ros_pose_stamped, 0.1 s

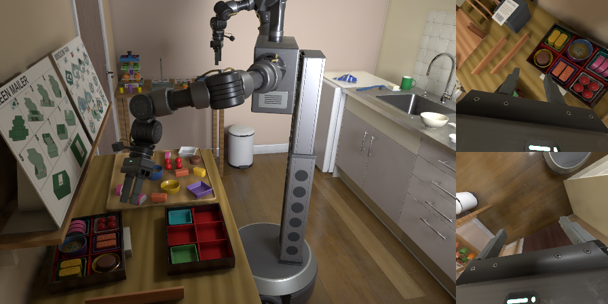R 364 -482 349, 0 0 -100, 0 100 0, 110. L 446 765 194, 11 63 -77, 73 -58 -36, 50. Base. Camera 79 1567 753, 9 -90 -43, -99 -11 2
right_pose: {position: {x: 0.3636, y: -0.4820, z: 0.3488}, orientation: {x: 0.000, y: 1.000, z: 0.000, w: 0.000}}
right_gripper: {position: 0.1100}
left_pose: {position: {x: 0.4456, y: 0.7651, z: 0.1937}, orientation: {x: -0.870, y: -0.359, z: -0.183, w: 0.285}}
left_gripper: {position: 0.0500}
base: {forward: 0.0000, left: 0.0000, turn_left: 0.000}

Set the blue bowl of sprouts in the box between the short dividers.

right_pose: {position: {x: 0.3646, y: -0.4829, z: 0.3481}, orientation: {x: 0.000, y: 1.000, z: 0.000, w: 0.000}}
left_pose: {position: {x: 0.4648, y: 0.7225, z: 0.1720}, orientation: {x: -0.879, y: -0.361, z: -0.167, w: 0.264}}
left_gripper: {position: 0.0870}
